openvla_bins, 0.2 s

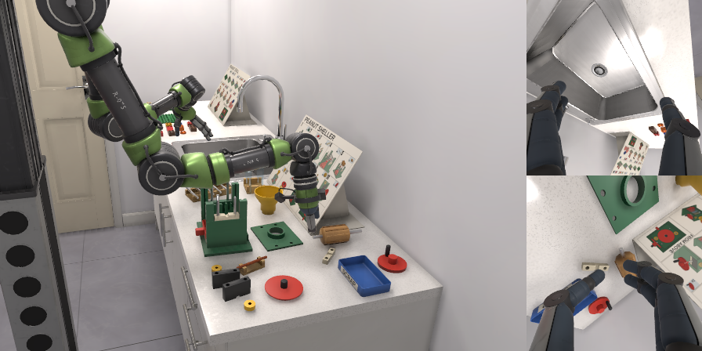R 136 126 1221, 20 63 75, 2 -76 64, 26, tips 0 -22 145, 12 21 147, -12 21 147. L -283 -165 1787, 18 70 69, -93 -10 35, 126, tips 0 75 145, 12 -74 147, -12 -74 147. Base. Camera 709, 3 -92 -39

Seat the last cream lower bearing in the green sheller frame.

141 139 131 108 78 112 52 128 128 128 128 128 128 128 128 128 128 128 128 128 128 128 255 128 128 128 128 128 128 128 128 128 128 128 128
